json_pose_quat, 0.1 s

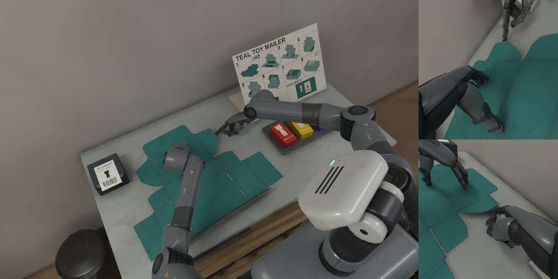R 659 -212 25, -27 21 -94, 90 41 -16, 0, tips 34 82 88, 32 130 110, 6 40 64, -13 37 59. L 680 21 16, 6 5 -100, -86 51 -3, 96, tips 17 11 122, 29 -106 123, 6 -107 125, -18 -107 121. Base. Camera -2 252 1074, 54 -28 -79, -54 -84 -7
{"right": {"position": [0.659, -0.212, 0.025], "rotation": [0.171, -0.545, -0.821, -0.014], "gripper": 0.000, "thumb": [0.034, 0.082, 0.088], "index": [0.032, 0.130, 0.110], "middle": [0.006, 0.040, 0.064], "ring": [-0.013, 0.037, 0.059]}, "left": {"position": [0.680, 0.021, 0.016], "rotation": [0.038, -0.495, 0.868, 0.006], "gripper": 0.096, "thumb": [0.017, 0.011, 0.122], "index": [0.029, -0.106, 0.123], "middle": [0.006, -0.107, 0.125], "ring": [-0.018, -0.107, 0.121]}, "base": [0.000, 0.000, 0.000]}

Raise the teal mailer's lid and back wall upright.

{"right": {"position": [0.658, -0.200, 0.033], "rotation": [0.159, -0.536, -0.829, -0.005], "index": [0.032, 0.132, 0.108], "middle": [0.006, 0.040, 0.065]}, "left": {"position": [0.678, 0.021, 0.006], "rotation": [0.029, -0.493, 0.869, 0.013], "thumb": [0.019, 0.007, 0.123], "index": [0.029, -0.107, 0.123], "middle": [0.006, -0.109, 0.125]}}
